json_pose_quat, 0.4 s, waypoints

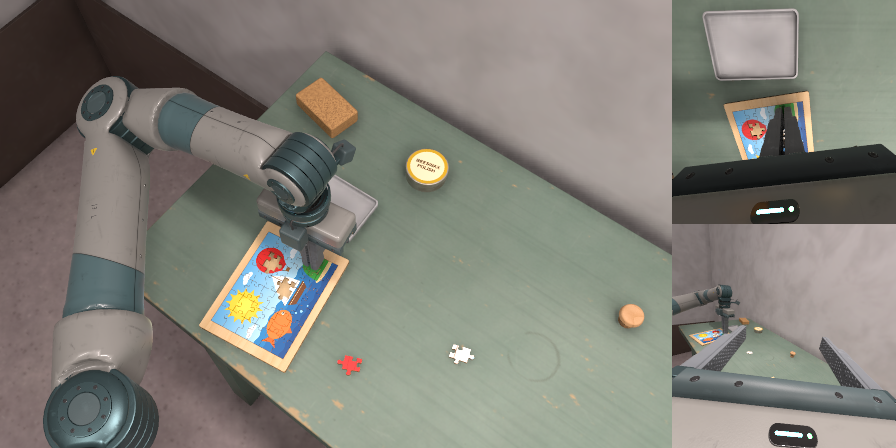R 659 -111 322, 6 100 -7, 100 -6 4, 128. L 342 476 27, 0 0 -100, 81 -59 0, 3. Camera 354 32 995, 3 46 -89, 99 -12 -3
{"right": {"position": [0.659, -0.111, 0.322], "rotation": [0.456, -0.523, -0.512, -0.506], "gripper": 0.128}, "left": {"position": [0.342, 0.476, 0.027], "rotation": [0.000, -0.891, -0.454, 0.000], "gripper": 0.003}}

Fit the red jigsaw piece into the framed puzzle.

{"right": {"rotation": [0.456, -0.523, -0.512, -0.507]}, "left": {"position": [0.351, 0.434, 0.051], "rotation": [0.002, -0.951, -0.308, -0.008], "gripper": 0.046}}
